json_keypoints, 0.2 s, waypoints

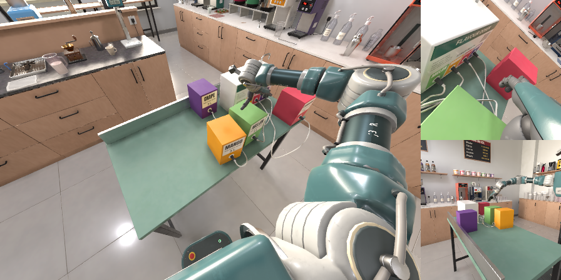R 568 -461 238, 0 0 -100, 33 -95 0, 96, tips 15 -36 106, 21 130 107, 4 130 108, -13 131 104, -30 124 84. Base. Camera 122 -36 692, 56 -24 -80, -40 -92 0
{"arm": {"points": [568.6, -461.3, 358.4, 549.5, -406.0, 238.7, 587.4, -515.6, 238.2], "thumb": [15.4, -36.2, 106.3], "index": [21.3, 129.8, 106.9], "middle": [4.1, 130.2, 107.9], "ring": [-12.6, 130.6, 104.3], "little": [-30.4, 124.2, 84.5]}, "base": [0.0, 0.0, 0.000]}

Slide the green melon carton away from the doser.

{"arm": {"points": [566.7, -461.7, 361.1, 547.7, -406.2, 241.4, 585.5, -515.9, 240.8], "thumb": [15.6, -36.7, 105.7], "index": [21.2, 129.6, 107.4], "middle": [4.2, 129.8, 108.2], "ring": [-12.5, 130.3, 104.7], "little": [-30.5, 125.7, 83.5]}, "base": [0.1, -0.2, 0.000]}
